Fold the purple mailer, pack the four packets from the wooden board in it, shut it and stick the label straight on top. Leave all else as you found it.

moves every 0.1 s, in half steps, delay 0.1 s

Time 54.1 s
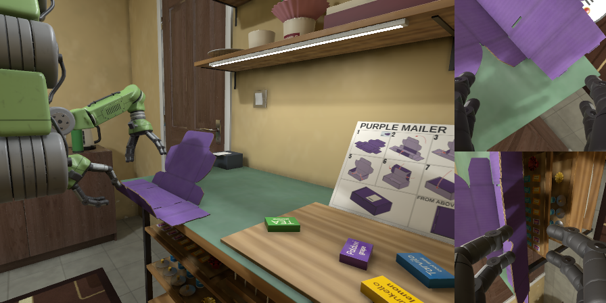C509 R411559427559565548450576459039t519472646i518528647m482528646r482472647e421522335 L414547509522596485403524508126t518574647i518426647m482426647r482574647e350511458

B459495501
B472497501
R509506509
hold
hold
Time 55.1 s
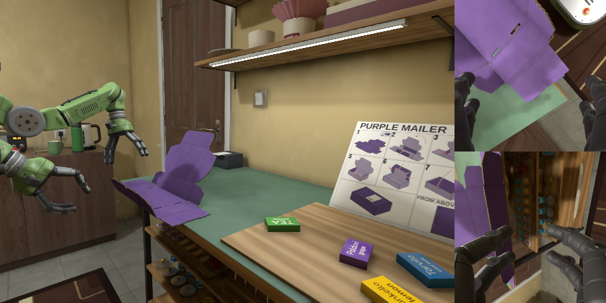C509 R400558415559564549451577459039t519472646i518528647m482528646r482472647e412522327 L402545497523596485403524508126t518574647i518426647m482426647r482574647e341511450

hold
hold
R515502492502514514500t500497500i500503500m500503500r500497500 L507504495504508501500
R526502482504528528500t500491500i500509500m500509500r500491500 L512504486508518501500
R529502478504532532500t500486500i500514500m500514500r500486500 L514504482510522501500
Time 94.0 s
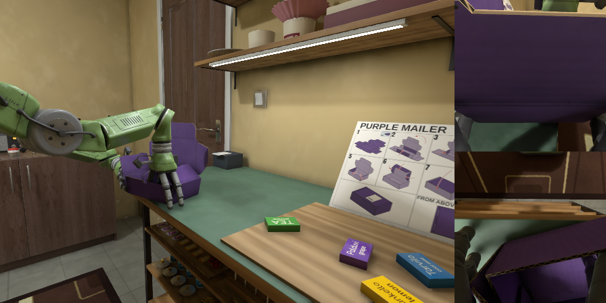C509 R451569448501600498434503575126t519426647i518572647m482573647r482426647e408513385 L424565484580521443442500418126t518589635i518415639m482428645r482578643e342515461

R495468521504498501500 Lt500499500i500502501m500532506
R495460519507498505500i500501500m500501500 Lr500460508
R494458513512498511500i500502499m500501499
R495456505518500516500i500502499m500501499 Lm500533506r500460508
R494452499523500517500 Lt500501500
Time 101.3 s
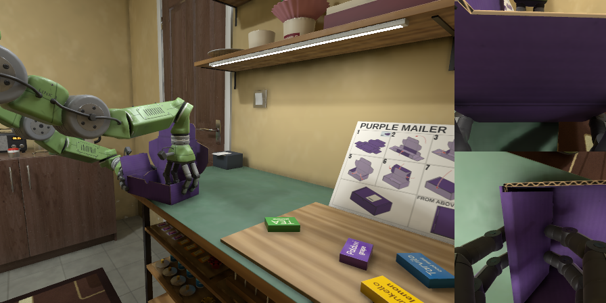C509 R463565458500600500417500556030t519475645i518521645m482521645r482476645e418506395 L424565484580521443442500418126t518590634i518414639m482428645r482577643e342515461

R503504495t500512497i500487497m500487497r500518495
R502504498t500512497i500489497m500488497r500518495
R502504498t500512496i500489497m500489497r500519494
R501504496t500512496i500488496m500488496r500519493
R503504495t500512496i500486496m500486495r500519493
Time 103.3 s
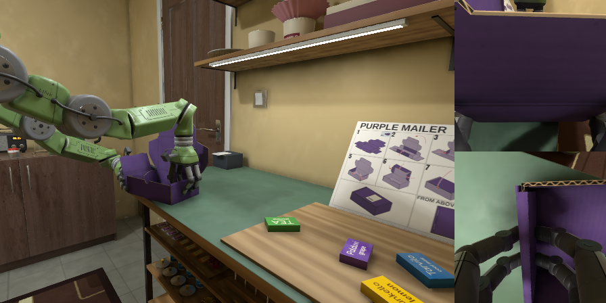C509 R466566456500600500417500556002t519489642i518507641m482507641r482489643e419506395 L424565484580521444442500418126t518590634i518414639m482428645r482577643e342515461

R498506498t500519491i500477489m500476488r500530483
Rt500515494i500483494m500483493r500524489
Rt500511496i500488496m500488496r500518492
Rt500508497i500491497m500490497r500515494
R498510498t500506498i500493498m500492498r500512495
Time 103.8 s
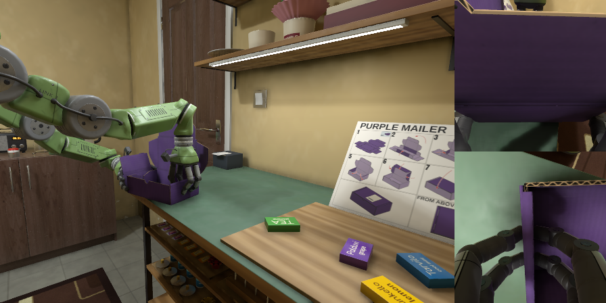C509 R466565456500600500417500556004t519489644i518509643m482509643r482489644e419506395 L424565484580521444442500418126t518590634i518414639m482428645r482576643e342515461

Rt500505498i500495498m500494498r500510496
Rt500504499i500496499m500496499r500509497
Ri500497499r500508497
Rt500503499i500498500m500497499r500507498
hold
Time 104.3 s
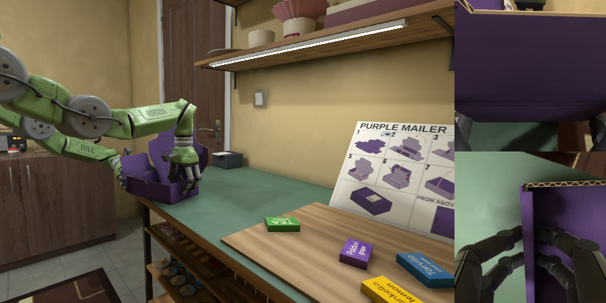C509 R466566456501600500417500556006t519488644i518510644m482511645r482489644e419506395 L424565484580521444442500418126t518590634i518414639m482428645r482576643e342515461

Rt500502499i500498500m500498500r500506498
hold
Ri500498499r500505498
Rt500505498i500494497m500493497r500509496
R498506498t500514493i500481490m500480489r500522489
Rt500523486i500468479m500467478r500534478
R498502500t500523486r500534478
R498500500i500469480
R498498500
R498496500
hold
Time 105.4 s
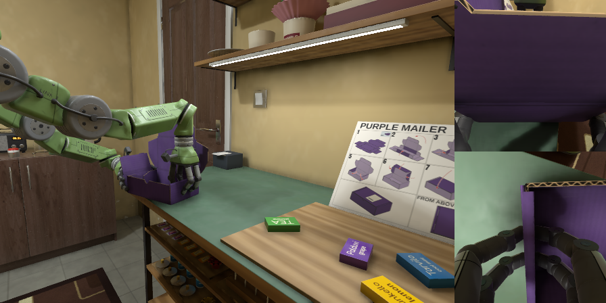C509 R466565456500600500417500556003t519490643i518509643m482509643r482490643e419506395 L424565484580521444442500418126t518590634i518414639m482428645r482577643e342515461

R498498498
hold
hold
R498504500
R498506500
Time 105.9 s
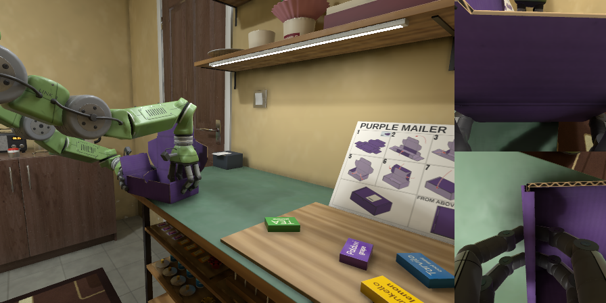C509 R466565456500600500417500556003t519490643i518509643m482509643r482490643e419506395 L424565484580521443442500418126t518590634i518414639m482428645r482577643e342515461

R498508500
R498508500
R498506500
hold
hold
Rt499517491i500476486m500475485r500527485
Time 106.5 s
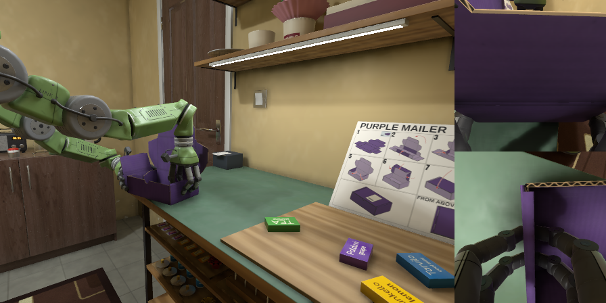C509 R466566456500600500417500556004t518489643i518509644m482509644r482489644e419506395 L424565484580521443442500418126t518590634i518414639m482428645r482576644e342515461

Rt499511495i500483492m500482491r500520491
R498506500t500508497i500487495m500486494r500515494
Rt500506498i500491496m500490495r500512495
Rt500505498i500493497m500492496r500510496
Rt500504499i500495498m500494497r500508497
Rt500503499i500496499m500495498r500507498
Ri500496499m500496498r500506498
Rt500502499i500497499m500496499
Rm500497499r500505498
Ri500498499
Rr500505499
Rt500501499m500498499r500504499
Rt500501500i500499500m500499500r500501500
R498506498t500499500i500501500m500501500r500500499
R498504498t500499500m500502500r500499500
R500500498t500498500i500502500m500502500r500499500
R500496498t500498500i500503500m500503500r500498500
R500496498t500494501i500508501m500508501r500494501
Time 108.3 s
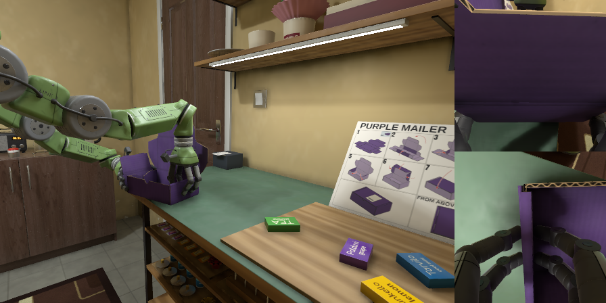C509 R466566456500600500417500556010t519485644i518512644m482512644r482486644e419506395 L424565484580521443442500418126t518590634i518414639m482428645r482577643e342515461

R500494500t500488502i500514502m500514502r500487502
R500492500t500489502i500513502m500513502r500488502
R500492498t500492501i500509501m500509501
R500494498i500505501r500496501
R500494498m500503500
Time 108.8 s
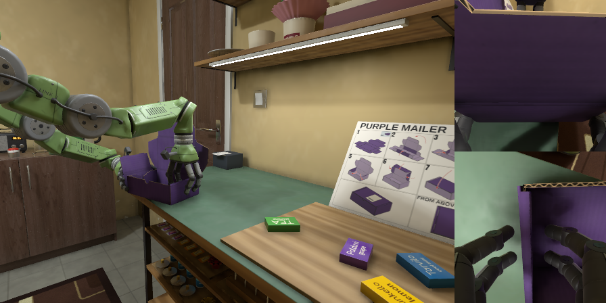C509 R466563456500600500417500556038t519472646i518527646m482527646r482473646e419505395 L424565484580521444442500418126t518590634i518414639m482428645r482576643e342515461

R500496498
Ri500501500r500499500
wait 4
R502502498
hold
hold
hold
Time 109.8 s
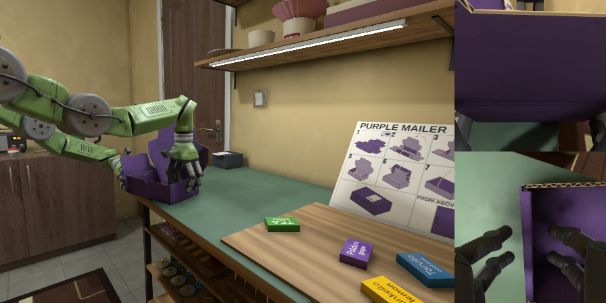C509 R466563456500600500417500556041t519471646i518529647m482529646r482471647e419505395 L424565484580521444442500418126t518590634i518414639m482428645r482576643e342515461

R501476496
R502452498
R492444503
R478450513
R454470529
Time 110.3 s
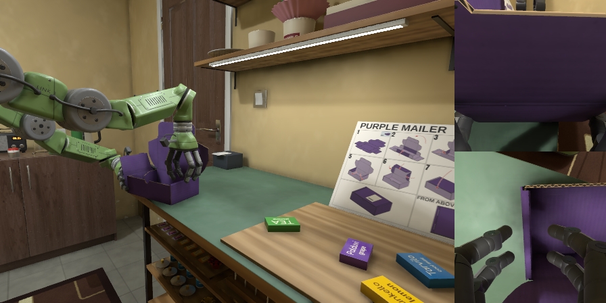C509 R464551457500600500417500556042t519471646i518529647m482529646r482471647e418501396 L424565484580521444442500418126t518590634i518414639m482428645r482576644e342515461

R435496541
R444526536
R465548523
R485564508
R496568501
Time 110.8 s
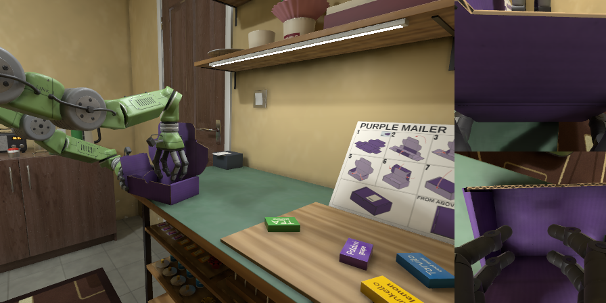C509 R452559465500600499417500556042t519471646i518529647m482529646r482471647e414503399 L424565484580521444442500418126t518590634i518414639m482428645r482576643e342515461

R500558498
R502546498
R502536498
R500528498
R499518496
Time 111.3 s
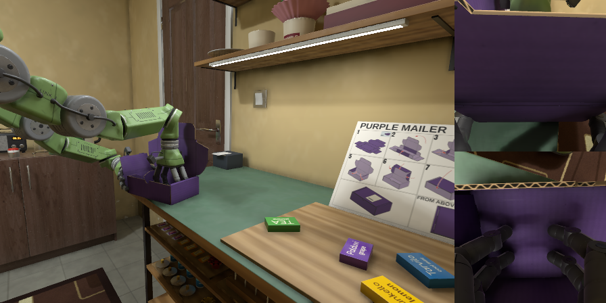C509 R453569466500600500417500556041t519471646i518528646m482529646r482471646e414506399 L424565484580521444442500418126t518590634i518414639m482428645r482576644e342515461

Rm500500501 Lt500491505i500517508m500526506r500470508
R499516496i500501501
Lt500494504
Lt500497502i500509505m500520505r500477507
Lt500499500i500502501m500507502r500492503
Ri500502501m500501501r500500501 Lt500500499i500499499m500499500r500500501
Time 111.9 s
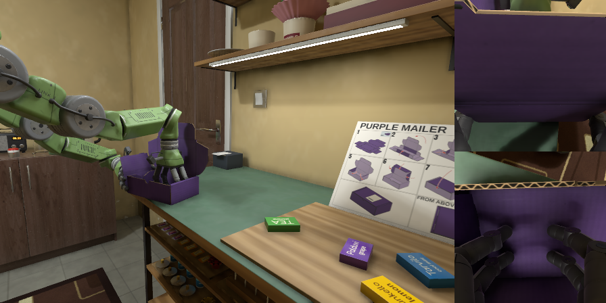C509 R452569466500600501417500556041t519472646i518528646m482529646r482471646e414506399 L424565484580521443442500418126t519587636i518416640m482427645r482578643e342515461

Lt500501499i500499499r500501500
Rt500499501 Lt500502499i500499499m500499501r500500501
Lt500503498i500499499m500500501r500500501
Lt500507495i500495496m500496499r500504498
Rt500499500i500503502r500500501 Lt500511493i500486492m500485491r500513491
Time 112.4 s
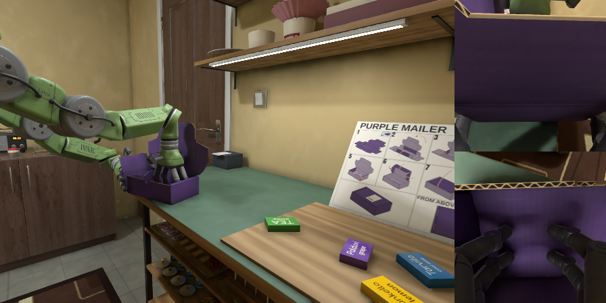C509 R453569466500600501417500556041t519472647i518528646m482529646r482471646e414506399 L424565484580521443442500418126t519591633i518413637m482421644r482583642e342515461

Li500481488m500473481r500525481
Li500488492m500475482r500519486
Rm500502501 Lt500502499i500494495m500488491r500509493
Lm500498499r500502499
Ri500504501 Li500501500
Li500502502m500501501
Lr500499501
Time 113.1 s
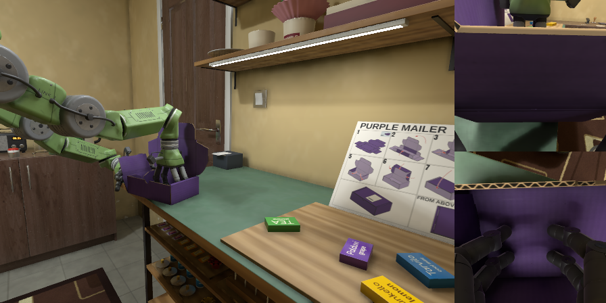C509 R453569466500600501417500556042t519471647i518528647m482529647r482471647e414506399 L424565484580521444442500418126t519601627i518397628m482398629r482603628e342515461

hold
Li500501501r500499500
Rt500501500
hold
Ri500505501
L498504502i500502501
Rt500499500 L483502510503498504500
Rm500502500r500499501 L465502521505496507500i500501500
L455502528507496509500i500499499
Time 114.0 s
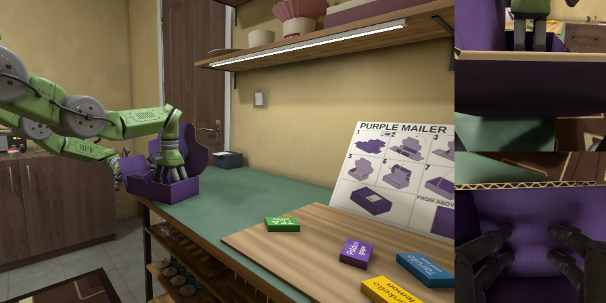C509 R453569466500600501417500556041t519471647i518529646m482529647r482472647e414506398 L420565487580524445444500417126t519601627i518400630m482398629r482601630e340515460

L454500531507496509500
L454498533508496511500
Ri500505502 L452496533508498513500
Rr500498501 L450494533508498515500
L454496531508496513500
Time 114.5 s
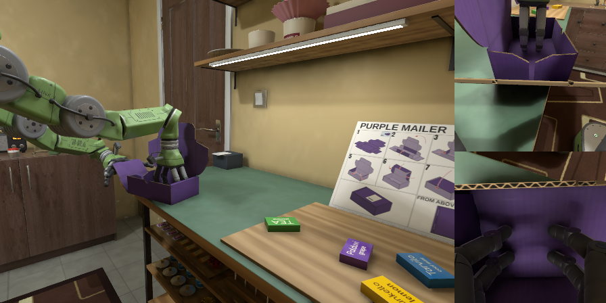C509 R453569466500600501417500556042t519471647i518529646m482529646r482471647e414506399 L407564496579537450447500415126t519601627i518399630m482398629r482601630e335513459

L472498520505498507500
hold
Rm500501501
L502502498
Ri500506502
Lt500497503i500502502m500504503r500498502
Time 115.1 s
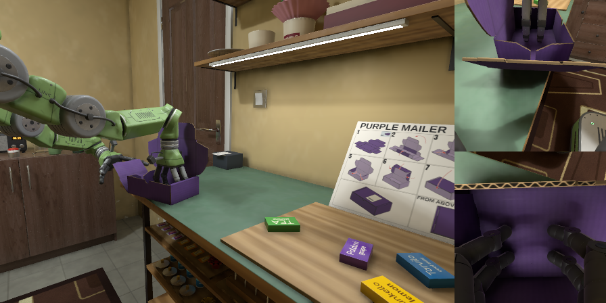C509 R453569466500600501417500556042t519471647i518528647m482529647r482471647e414506399 L403563498578540452447500415126t519601627i518399630m482398629r482601630e334512459

Lt500488511i500511509m500513510r500489509
Rr500498501 Lt500480516i500521514m500522514r500479514
Lt500478515i500524514m500523514r500477514
Lt500485509i500517509m500517509r500483509
Rm500501500
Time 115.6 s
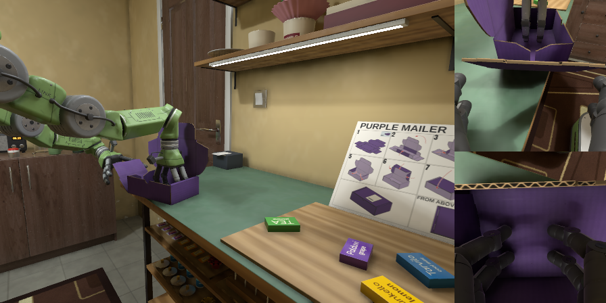C509 R453569466500600501417500556042t519471647i518528647m482529647r482471647e414506399 L403563498578540452447500415126t519576646i518423645m482422645r482578645e334512459

Ri500507501
Rt500501500m500500501
L498502502502500502500t500497500i500504500m500503500r500496500
Ri500507502 L489492508508500513500t500492500i500509500m500509500r500491500
L480482515513500522500t500489500i500512500m500512500r500488500
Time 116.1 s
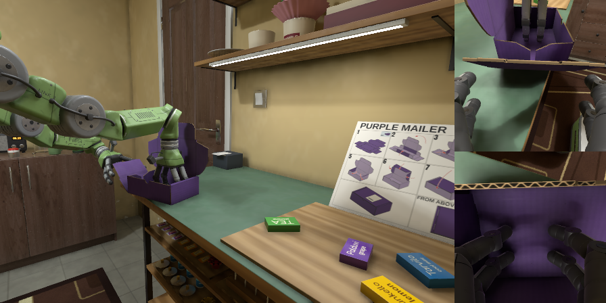C509 R453569466500600501417500556042t519472647i518529646m482529647r482471647e414506399 L402562499576545453447500415123t519570647i518431647m482430647r482569647e334512458

Rt500499500m500500501r500498501 L476478517517502524500t500490500i500512500m500511500r500488500
Rm500501500 L476480517519504524500t500492500i500512500m500511500r500488500
Rm500500499 L480486513523508517500t500494500i500512500m500511500r500488500
Rm500500499 L487490510525512509500t500495500i500512500m500511500r500488500
Rm500499500 L493494505525516503500t500494499i500512500m500511500r500488500
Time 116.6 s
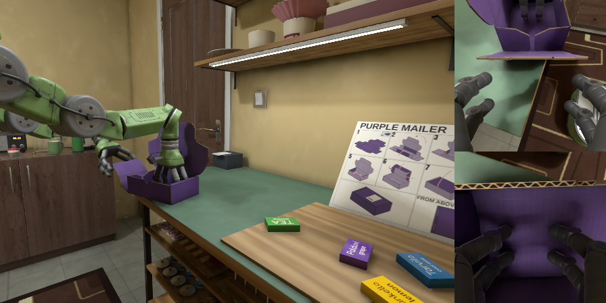C509 R453569466500600501417500556043t519471647i518529647m482529646r482471647e414506399 L395558503565565461443508418090t519556647i518450647m482449647r482550647e333509455

L494498503524518497500t500493499i500512500m500512500r500488500
L496500503523520495500t500492500i500512500m500512500r500488500
L496500503523520495500t500491500i500512500m500512500r500488500
Ri500505501 L498500500523518495500t500490500i500510500m500512500r500490500
L498500500525518494500t500491500i500505500m500505500r500495500
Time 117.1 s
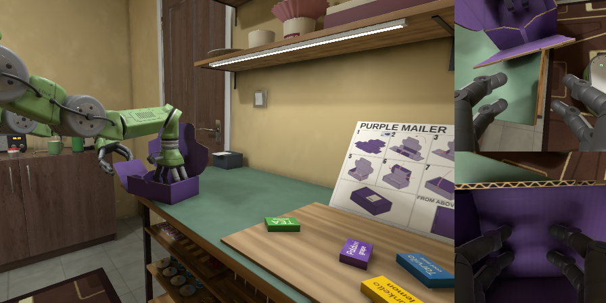C509 R453569466500600500417500556043t519471647i518529647m482529647r482471647e414506399 L394557504561571465430528434059t519543647i518468647m482467647r482532647e333510453

Rm500501500r500497501 L498500500525520494500t500489500i500503500m500504500r500497500
L498500500523520495500t500499500i500502500r500498500
L496502501524518497500t500492498i500515496m500516496r500485496
L496500501523518495500t500497500i500501500m500501500r500499500
L496500501523520495500t500496501
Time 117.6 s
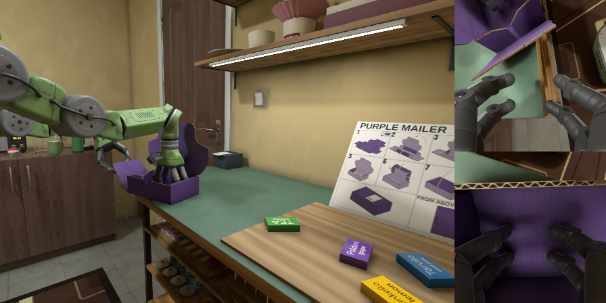C509 R453569466500600501417500556043t519471647i518530646m482529646r482471647e414506399 L393557505559576472422544456038t519532646i518478645m482477645r482522645e332512449

L498502502523520495500t500497501
L500502500522520495500
L500504500522522495500m500499500
Ri500504502 L500504500520524495500
L502504498518524496500
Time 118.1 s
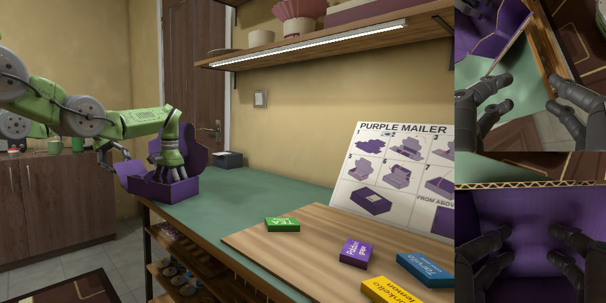C509 R453569466500600501417500556043t519471647i518530646m482529646r482471647e414506399 L392557505557578476418555483041t519529647i518472647m482471647r482528647e332514448

L504506497518524496500
L504506499518526496500
L504506497516526496500
L506506497516526496500
L506506497518526496500
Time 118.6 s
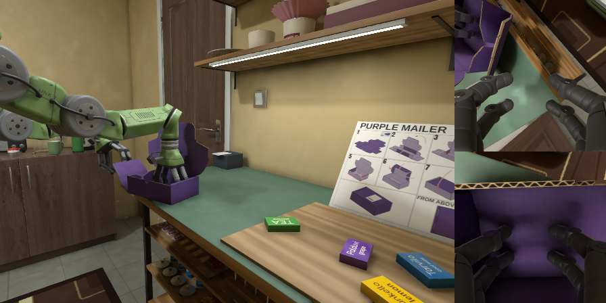C509 R453569466500600501417500556043t519471647i518529647m482529646r482471647e414506399 L393558505555580475420559513041t519529647i518472647m482471647r482529647e332515449

L504506497517524494500
L502506498517524494500
L504506497518526496500
Ri500504502 L504508497516526496500
L504506499516524496500
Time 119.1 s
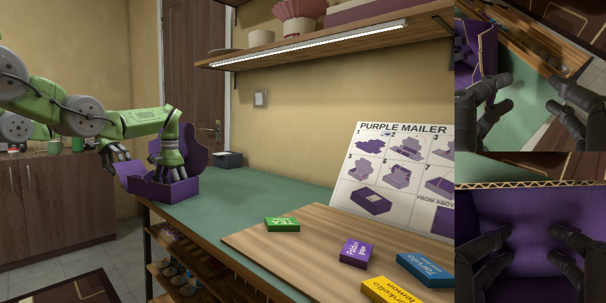C509 R453569466500600501417500556043t519471647i518529647m482529646r482471647e414506399 L394559504553581475430559541041t519529647i518472647m482471647r482529647e333516449

L502504500510514499500
hold
hold
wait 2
L504502497
hold
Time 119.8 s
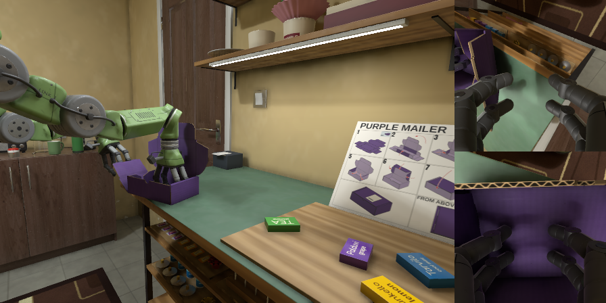C509 R453569466500600501417500556042t519471647i518529647m482529647r482471647e414506399 L394559504552582475433557547041t519529647i518472647m482471647r482529647e333516449

Rr500498501
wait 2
Re498500498 L515488492495502507500e510496513
Ri500504501 L530476484492506513500
L535476479493504509500
L535480475494502501500
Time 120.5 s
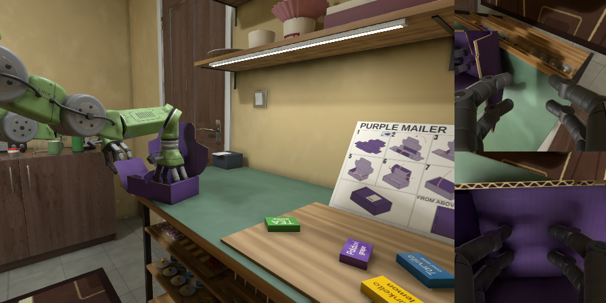C509 R453569466500600500417500556043t519471647i518529647m482529647r482471647e414505399 L398555502547583471431555547041t519529647i518472647m482471647r482529647e336515452

L535484475494502497500
L537486475495500495500
Rm500499500 L539490474497500494500
L539494474497500492500
L539498474495500493500
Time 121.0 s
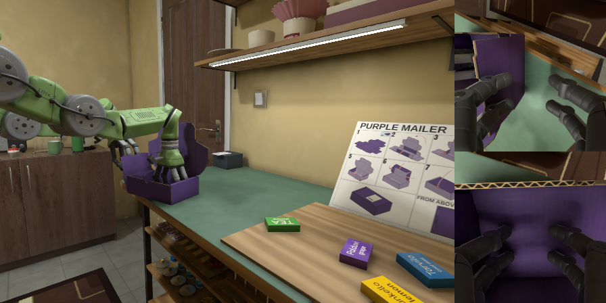C509 R453569466500600501417500556043t519471647i518529646m482529646r482471646e414505399 L408551495549581467433559545041t519529647i518472647m482471647r482529647e338514451

L539504472495500493500
L541506472495500495500
Ri500503502 L541508472
L541510474502500502500
L539514474507500509500m500499500
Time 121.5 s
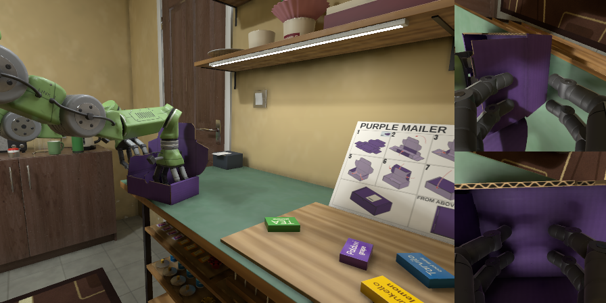C509 R452569466500600501417500556042t519471647i518529647m482529646r482471647e414505399 L418551488552577465436563543040t519529647i518472646m482472646r482529647e340515449

L533516477513500518500
Rr500499501 L526518482518500528500i500497501m500497501
L518518485521500531500i500496501m500497501
L515518490523500531500m500497501
Ri500504501r500499501 L511522492522500529500i500497500
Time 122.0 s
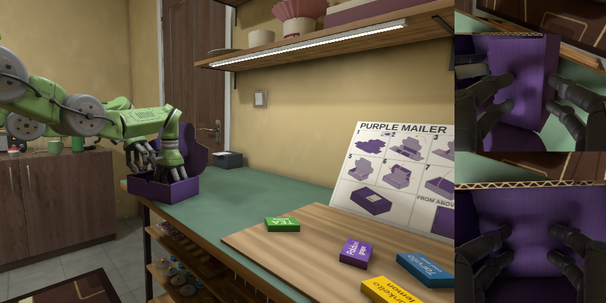C509 R453569466500600501417500556042t519471647i518529647m482529646r482471647e414505399 L425555484534591477424541551042t519529647i518471647m482471647r482529647e347513449

L507524495520500529500m500498500
L505524495521500531500i500499500
L507526495520500529500i500501500
L505530495518500526500i500502500m500501500
L504530497515500520500
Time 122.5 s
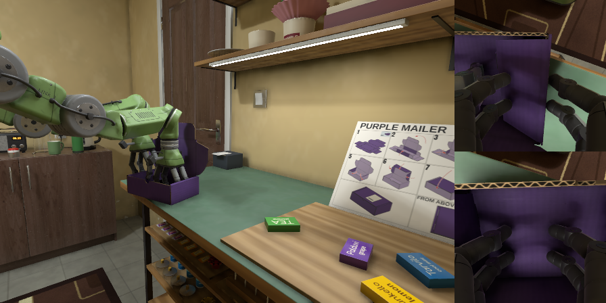C509 R453569466500600501417500556043t519471647i518530647m482529646r482471647e414505399 L426562483507600495417509556044t519529647i518469647m482469647r482529647e356511448

L502522500510500511500i500502500m500502500
Rr500498501 L500510500503500504500i500502500
Ri500502502 Li500502500
hold
Lt500497500i500501500r500497500
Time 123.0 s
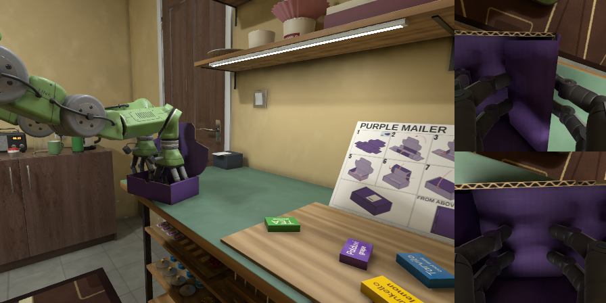C509 R453569466500600501417500556043t519471647i518529647m482529646r482471647e414505399 L426565483500600500417500556042t519529647i518471647m482470647r482529647e358511448

L498506502t500495500r500495500
L496506503t500499500i500500501r500495500
L494506503t500494498i500510498m500510498r500492498
Ri500502501 L494506503t500495498i500512497m500511497
L495504505t500494499m500510498r500492498
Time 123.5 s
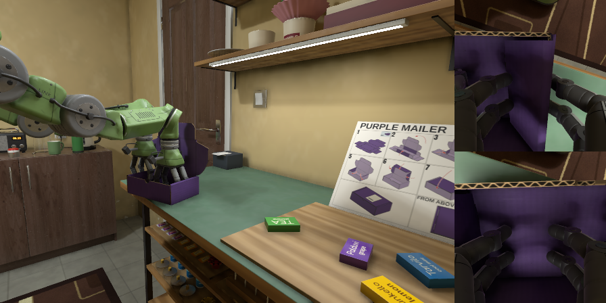C509 R453569466500600501417499556043t519471647i518529647m482529646r482471647e414505399 L425565483500600500417500556032t519523646i518475646m482475646r482523646e357511448

L495504505t500495499r500492498
L494504503t500494499i500507499m500507499r500491498
L494502503t500494498i500509498m500509498r500490497
L495502505t500493498i500511498m500511497r500490497
L495502505t500493498i500511497m500511497r500489497
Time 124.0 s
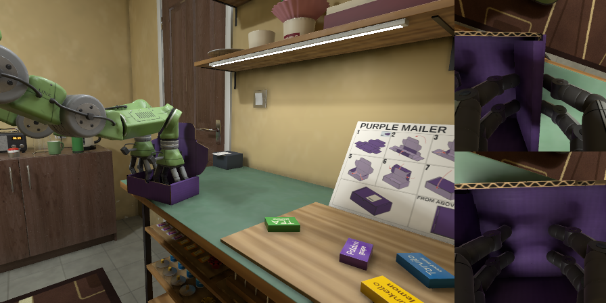C509 R453569466500600501417500556043t519471647i518529647m482529646r482471647e414505399 L424565484500600500417500556019t519516644i518481645m482481645r482516645e356511448

Li500512497m500512497r500489497
L498504502t500494498i500513496m500513496r500489496
L498506502t500493498i500515495m500515495r500488495
L498508502i500516494m500516494r500487494
Rr500497501 Lt500492497i500517494m500517494r500485494
Lt500491496i500518493m500518493r500484493
Rt500501500i500501501 L496510503t500490496i500519493m500519493r500483493
Lt500489496i500520492m500520492r500482492
Lt500489495i500522491m500522491r500481491
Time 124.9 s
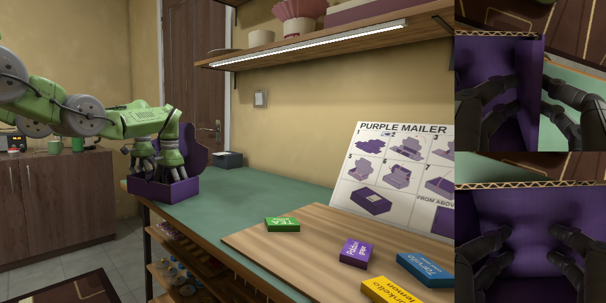C509 R453569466500600501417500556042t519471647i518529647m482529646r482471647e414505399 L423566485501600500417501556016t519514644i518482645m482482645r482515645e356512448

Lt500488495i500523491m500523490r500480491
Rt500499500 Lt500487494i500524490m500524489r500479490
Lt500486494i500525489m500525489r500478489
Lt500485493i500525488m500525488r500476488
Li500525488m500525488
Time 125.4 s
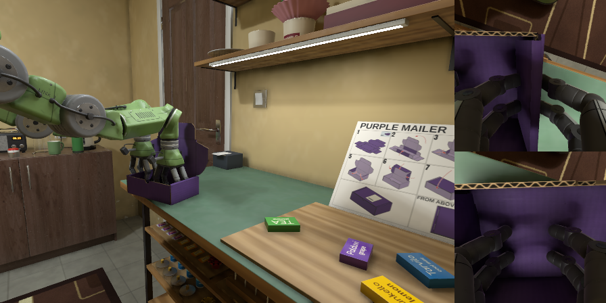C509 R453569466500600501417500556043t519471647i518529647m482529646r482471647e414505399 L423566485501600500417501556012t519513644i518485644m482485644r482513644e356512448

Lt500489495i500517493m500518492r500481491
Lt500494498i500509497m500509497r500488495
Rr500498500 Lt500497499i500506499m500506498r500491497
Lt500498500i500504499m500504499r500494498
Lt500499499i500502499m500503499r500495498
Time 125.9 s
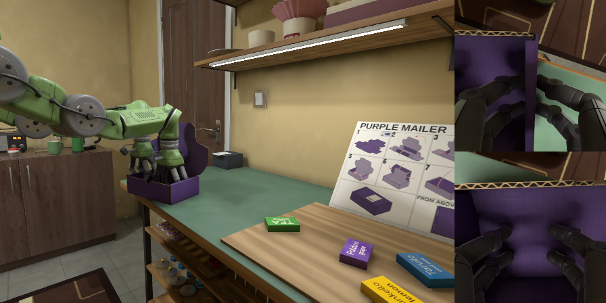C509 R452569466500600501417500556042t519471647i518529646m482528646r482470646e414505399 L423566485500600500417500556005t519510643i518489643m482490643r482511643e356512448

Ri500502501m500501500r500499501 Lt500500499i500501499m500502499r500496498
Li500501500m500501500r500497499
L502506498t500500501i500500501
Lt500500501m500501500r500498500
Rr500499501 L504506497500500500500t500497500i500504499m500504499r500495499
Li500504499r500494499
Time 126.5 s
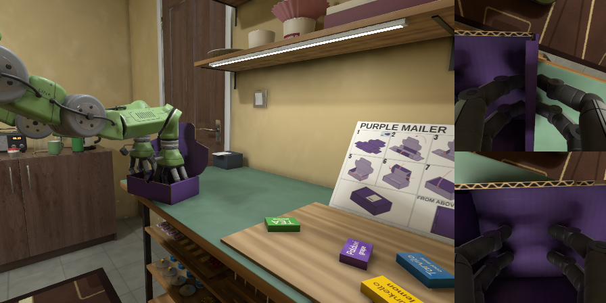C509 R453569466500600501417500556042t519471646i518529646m482529646r482470646e414505399 L423566485500600500417500556008t519512644i518488644m482489644r482511644e356512448

Lt500496499
L502502498t500489496i500513495m500513495r500483493
Rm500501501 Lt500479489i500527485m500527485r500470482
Ri500502501r500500501 L504500497t500475485i500533479m500533479r500465476
L504498497
L504496497r500466477
L504494497
L504492497
Rr500500501 L504492497
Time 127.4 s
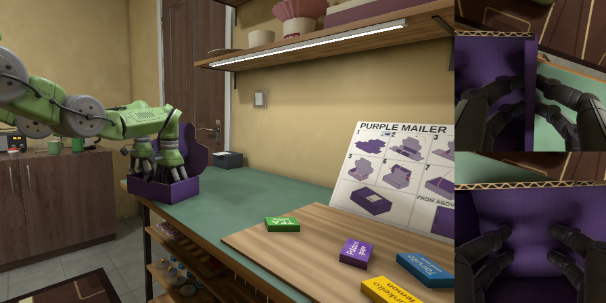C509 R453569466500600501417500556042t519471646i518529646m482529647r482471647e414505398 L423566485500600500417500556003t519509644i518490644m482490643r482509643e356512448

hold
L504494499
L504496499
L504498499
L504502497
L504504497
L504504497
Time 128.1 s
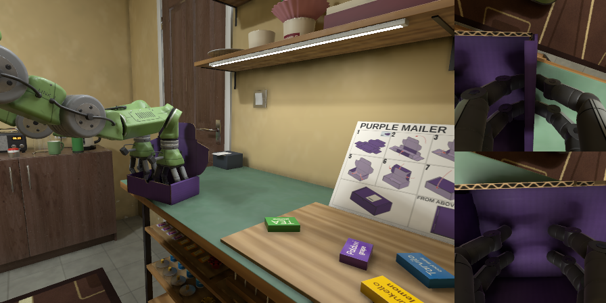C509 R453569466500600501417500556042t519471646i518529646m482529647r482471647e414505399 L423566485500600500417500556003t519509644i518490644m482490643r482509643e356512448

Rm500501500
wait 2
Lt500482490i500526486m500526486r500473485
Lt500487493i500519491m500519491r500480490
L502504498t500490495i500514494m500514494r500484493
Lt500492497i500511496m500511496r500487495
Rr500501500 Lt500493497i500508497m500508497r500489496
Ri500502501 Lt500494497i500507497m500507497r500491496
Ri500502502 Lt500495498i500505498m500506498r500492497
Lm500505498r500493497
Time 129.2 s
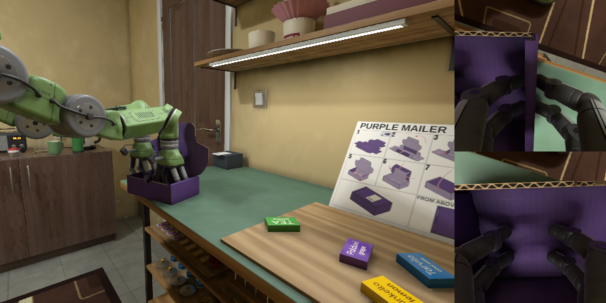C509 R453569466500600501417500556042t519471646i518529647m482529647r482471647e414505399 L423566485500600500417500556005t519511644i518489645m482489644r482511645e356512448

Rr500501501 Lt500496498i500504498m500504498
Li500503499m500504499
Lm500503499r500493497
Rm500499500 Lr500494498
R499514494t500497500i500506501m500502500r500498500 Lt500493497i500507497m500507497r500490496
R499488494t500492500i500513501m500508500r500491500 Lt500484492i500520490m500521490r500477488
R497456494t500487500i500521500m500514500r500483500 Lt500475485i500533479m500533479r500465476
R500420500t500486500m500514500r500484500 Lt500476485i500534479m500534478
R503406494i500507499r500491500
